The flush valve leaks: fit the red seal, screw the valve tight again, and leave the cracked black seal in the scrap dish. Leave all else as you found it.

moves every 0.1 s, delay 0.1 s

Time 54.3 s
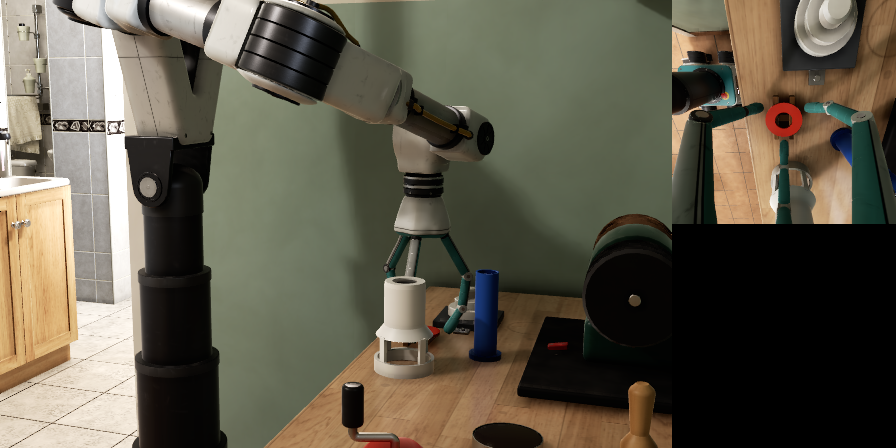C509 R536588564500600500563500422071t500458699i536521699m464521699e492487491

hold
hold
R499498502500501500500t500502500i498499500m502498500
Rt500508500i493496500m507496500
Rt500512500i490494500m510494500
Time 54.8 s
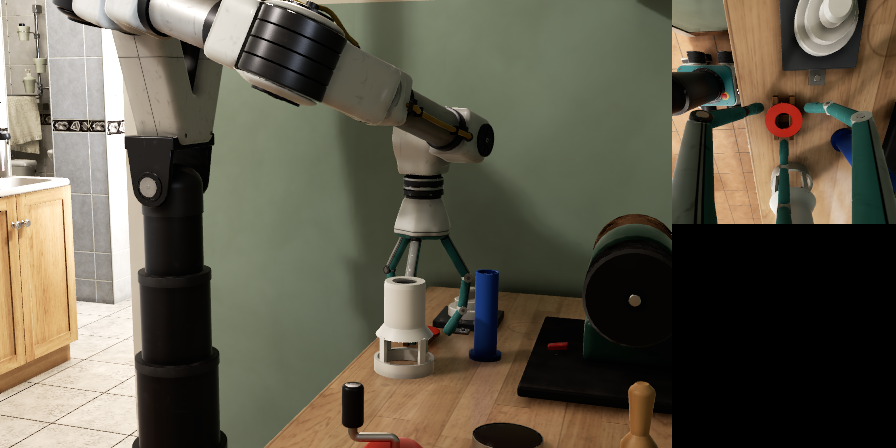C509 R536588564500600500563500422060t500464699i532519699m468518700e492488491

R499499502499501500500t500501500i499499500m501499500
Rt500504499i494496499m507496498
Rt500511497i486492496m515492496
R500499501t500518496i478488494m522487494
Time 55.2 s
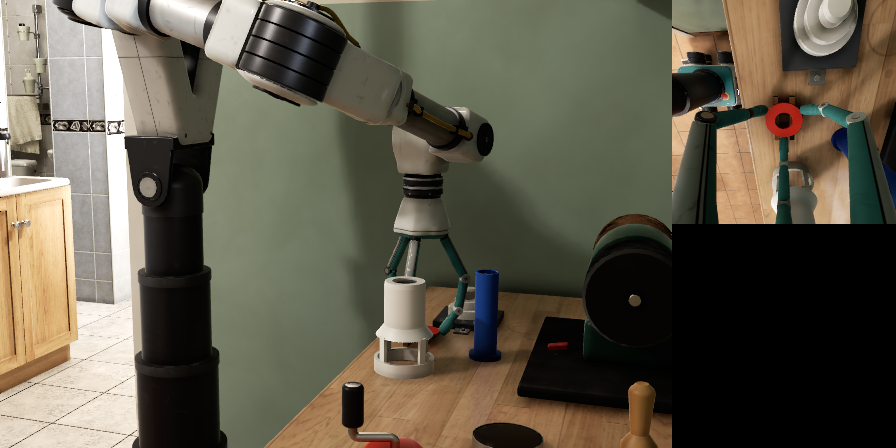C509 R536588564500600500562500422053t500467699i529516699m472517699e492488492

R500497501
R500490501t500515497
R502482504
R510474513
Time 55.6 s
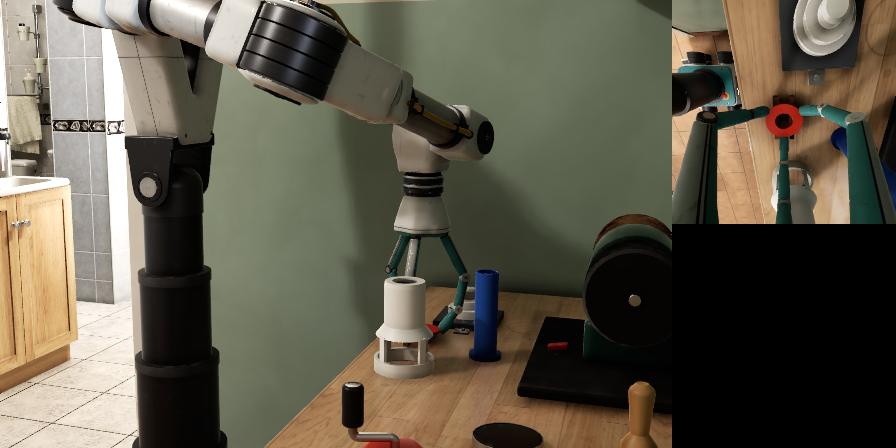C509 R536585564500600499562500422050t500469698i528516699m473516699e493486492

R521469525
R533469539
R542470549500499500500
R546472554
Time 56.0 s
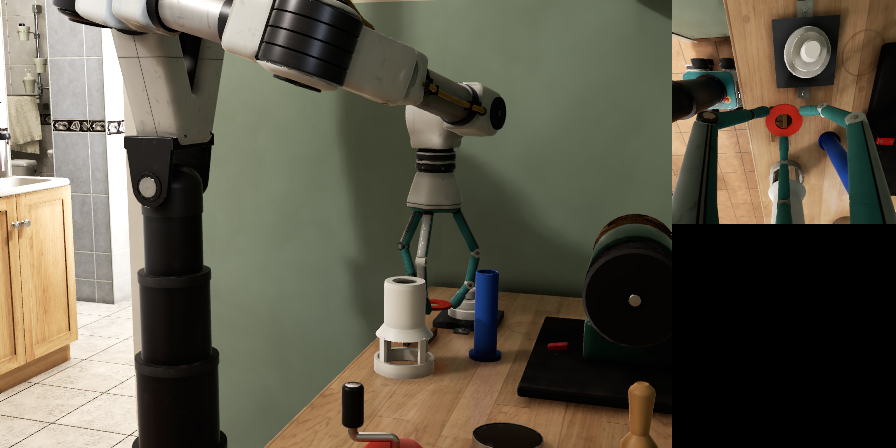C509 R544577573500600499562500422050t500469698i528516699m473515699e500483500

R545476553
R535489542
R523502528
R512507515
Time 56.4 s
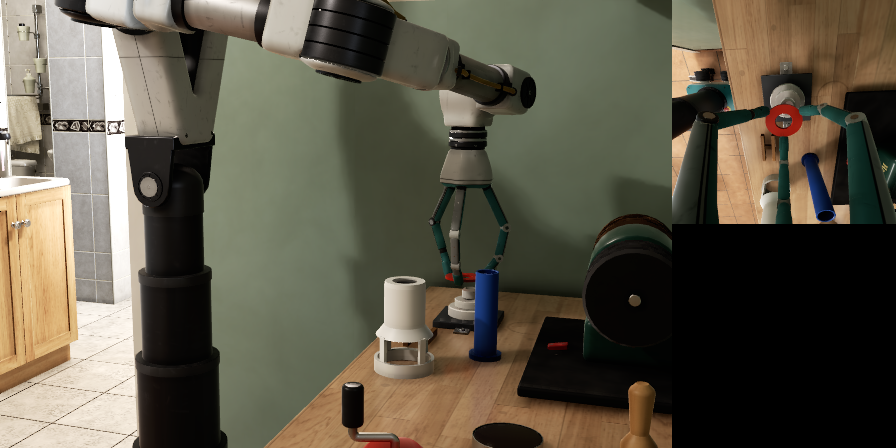C509 R557573588499600499563500422050t500469698i528516699m473515699e508482515

hold
hold
hold
hold
